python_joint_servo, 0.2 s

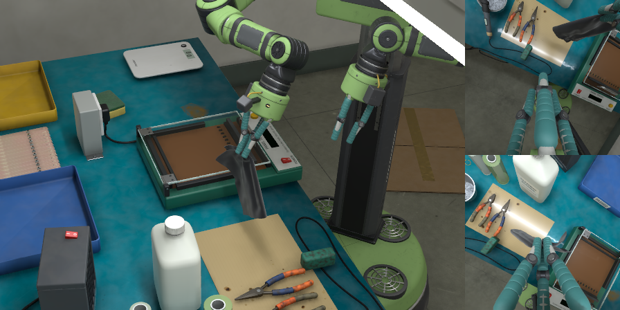R joints 73 22 -75 88 -137 96 39, 603 -116 996, 45 -22 -87, 26 -90 36, 5. L joints 82 36 -79 110 -108 81 -97, 506 67 1037, 31 -21 -93, 12 -96 25, 30. Torso joints 790. Camera 1810 391 1974, -73 -32 -60, -42 91 2
right.servo_j([1.268, 0.380, -1.316, 1.530, -2.383, 1.670, 0.689])
right.gripper.move(0.005)
left.servo_j([1.423, 0.637, -1.386, 1.927, -1.890, 1.406, -1.699])
left.gripper.move(0.030)
torso.move(0.790)

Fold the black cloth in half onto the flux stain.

right.gripper.move(0.000)
